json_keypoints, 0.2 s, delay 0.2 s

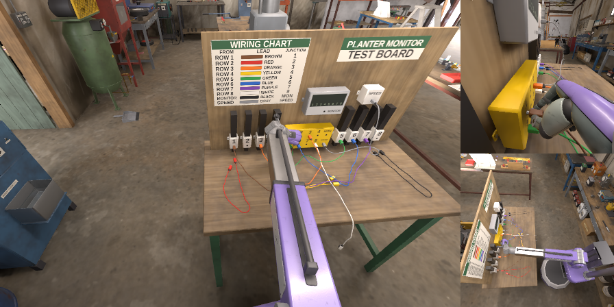R 858 -351 983, 56 -24 -79, -31 -95 7, 0, tips 12 41 120, 15 64 122, 7 33 70, -8 28 64, -17 31 56. Base. Camera 36 154 1692, 73 -14 -67, -19 -98 0
{"arm": {"points": [791.0, -322.2, 1078.4, 861.4, -341.8, 982.8, 855.1, -360.7, 984.1], "thumb": [12.3, 41.1, 120.0], "index": [15.4, 64.1, 122.3], "middle": [6.8, 32.5, 70.4], "ring": [-7.8, 28.3, 64.1], "little": [-16.9, 30.8, 56.3]}, "base": [0.0, 0.0, 0.000]}

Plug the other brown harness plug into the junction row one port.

{"arm": {"points": [798.8, -333.2, 1080.7, 871.2, -342.7, 984.9, 864.3, -361.5, 983.6], "thumb": [21.3, 68.1, 105.0], "index": [22.5, 30.1, 107.3], "middle": [6.7, 32.1, 70.7], "ring": [-8.0, 28.4, 62.2], "little": [-15.7, 31.0, 57.3]}, "base": [0.1, 0.0, 0.000]}
